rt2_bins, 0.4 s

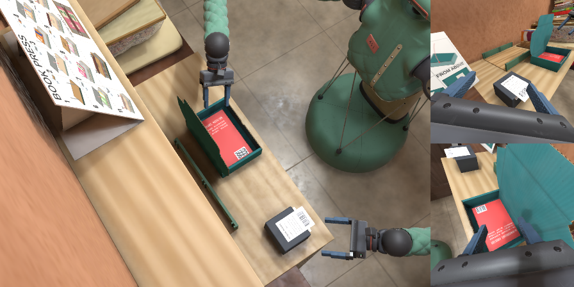R 797 -136 193, 39 57 -72, 92 -28 28, 66. L 753 447 187, 73 -63 -26, -69 -66 -31, 110. Base. Camera 1188 518 1776, -18 -31 -93, -84 54 -2

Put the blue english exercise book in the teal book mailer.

0 168 77 164 138 136 72 135 128 128 128 128 128 128 0 128 128 128
